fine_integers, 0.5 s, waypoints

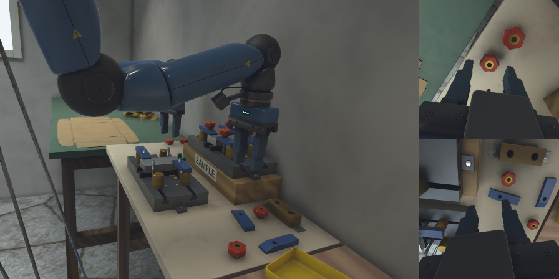R 508 -195 833, 0 1 -100, 28 -96 -1, 38. L 515 319 762, 0 0 -100, 42 -91 0, 48. Base. Camera 141 -702 1046, 45 85 -27, 89 -45 8
50776,-19497,83336,-31045,-4444,-7,3798,51528,31893,76244,-30628,-6789,24,4802,0,0,0

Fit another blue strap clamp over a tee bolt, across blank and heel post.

50760,-31872,81537,-31434,-958,32,3798,51522,31898,76245,-30625,-6788,26,4802,14,2,0
